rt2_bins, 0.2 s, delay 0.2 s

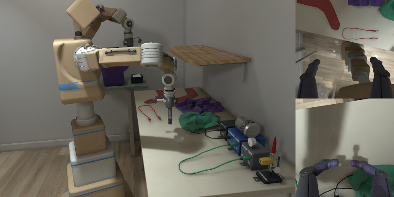R 398 -331 77, 0 0 -100, 42 91 0, 26, tips 0 -22 130, 0 21 131. L 344 159 344, 0 0 -100, 0 -100 0, 126, tips 0 75 146, 0 -74 147. Base. Camera -86 -1358 581, 32 90 -31, 94 -35 -5

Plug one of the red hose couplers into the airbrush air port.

0 134 169 128 128 128 78 202 128 128 128 128 128 128 128 128 128 128 128 128 0 128 128 128 128 128 128 128 128 128
